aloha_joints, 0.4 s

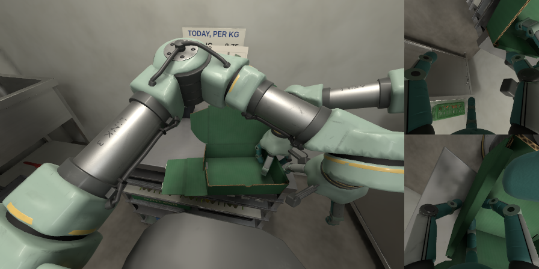R joints 119 26 -127 106 -88 75 126, 466 -143 871, -5 0 -100, -13 99 0, 40, tips 0 -29 146, 24 14 146, -24 14 146. L joints 111 -14 -90 106 -130 89 163, 359 -235 960, 40 -33 -86, 47 87 -12, 138, tips 0 77 147, 67 -39 147, -66 -38 147. Torso joints 260. Base. Head 11 41. Camera 109 14 1303, 73 15 -66, 20 -98 0
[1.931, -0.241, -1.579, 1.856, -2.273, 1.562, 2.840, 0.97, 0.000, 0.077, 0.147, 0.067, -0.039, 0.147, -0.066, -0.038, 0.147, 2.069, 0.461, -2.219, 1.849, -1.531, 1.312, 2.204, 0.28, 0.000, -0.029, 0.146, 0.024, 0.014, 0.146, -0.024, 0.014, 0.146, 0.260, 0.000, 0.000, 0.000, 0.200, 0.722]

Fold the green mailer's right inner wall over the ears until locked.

[1.964, -0.140, -1.476, 2.004, -2.040, 1.674, 2.738, 0.74, 0.000, 0.063, 0.147, 0.051, -0.030, 0.147, -0.050, -0.029, 0.147, 2.195, 0.494, -2.194, 1.893, -1.491, 1.378, 2.098, 0.33, 0.000, -0.032, 0.146, 0.027, 0.016, 0.146, -0.027, 0.015, 0.146, 0.261, 0.000, 0.000, 0.000, 0.199, 0.722]
